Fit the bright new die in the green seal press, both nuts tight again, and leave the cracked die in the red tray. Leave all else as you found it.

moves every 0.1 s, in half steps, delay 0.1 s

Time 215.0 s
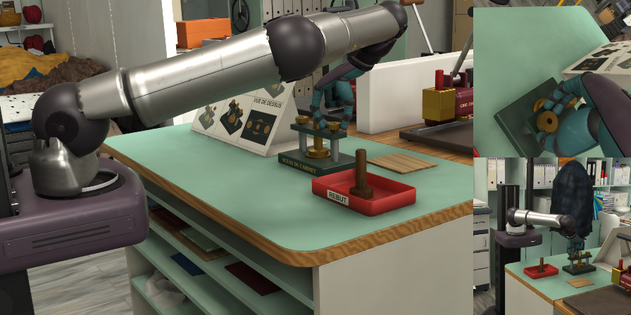C515 R546568552501600500419501558032t515523625i523570625m506570625r490540566l479539559e517519469

hold
R499498497500502500500t500506500i500495500m500495500
R499498497500506500500
R499498497500516500500t500502500i500495500m500495500
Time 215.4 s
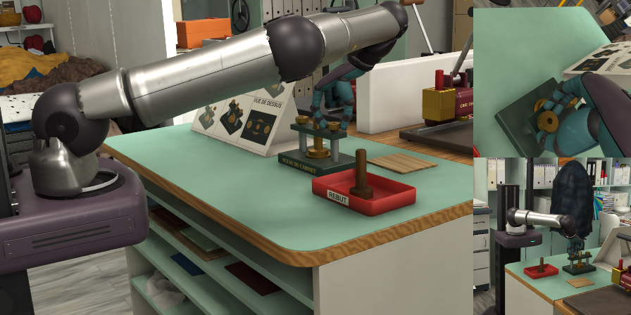C515 R546568552501600500419501558028t515525625i523568626m506568626r490540566l479539559e517519469

R496498498500530500500t500499500i500499500
R498498499500562500500t501512497i500495499m500495498r500500499l500500499e491480433
R499498497500596500500t502523493i499491497m499491496r500500497l500500498
R499498497500622500500t503530490i498488496m499488495l500500497e465438389
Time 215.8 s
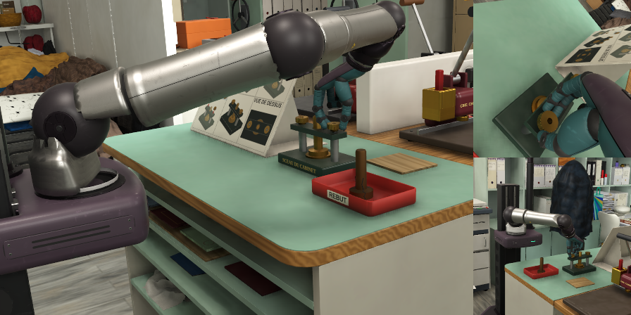C515 R546568552501600499431501573024t514526625i524565625m507565625r490540566l479539559e516518465

R496498498503636499500i498488496m499488495r500500497
R496498498503642499500i498487496m500487495r500500497l501501497
R496498498503642499500
R496500500503636499500t505527490r500500497l501501498
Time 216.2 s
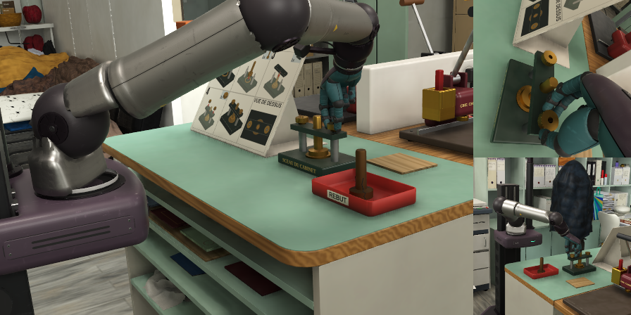C515 R546568552500600498495502600021t514528624i524564625m506565625r490540562l479540555e510506450

R496500498503630499500r500500497l500500498
R496500498504620497500e372342624
R498498499502612496500t507527490r499501497l500500498
R498498499501608498500
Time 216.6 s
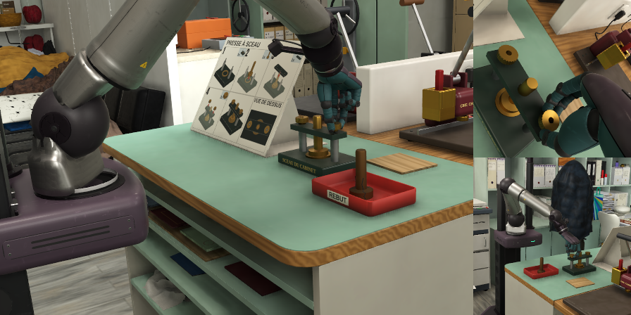C515 R546568552499600498559502581021t513529624i524564625m507565625r491540559l479540553e493479459

R499498497501610498500
R499496497501618498500r500501499l500501499e408462642
R498496499499628497500
R498496499499638497500
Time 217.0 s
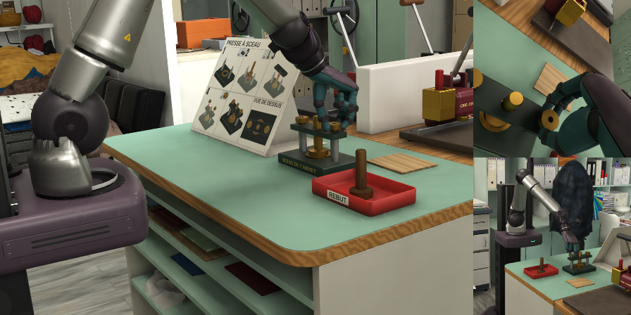C515 R546568552498600500594502535021t515529624i525565625m507565625r490541557l479541551e476466481

R500496500497642496500i497486495r500502499l500501500
R500496500497644496500e508548606
R500496500497646496500
R498496499496646498500
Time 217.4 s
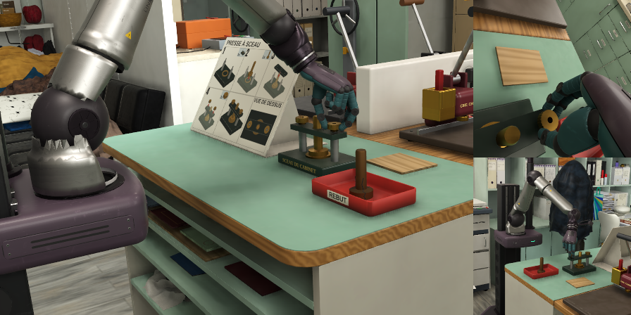C515 R546568552498600501593502463021t515528624i524564625m507564625r490543556l478542551e472469498

R498496499496646498500
R498498499497644501500e557598584
R496498498497636501500
R496496498497602501500
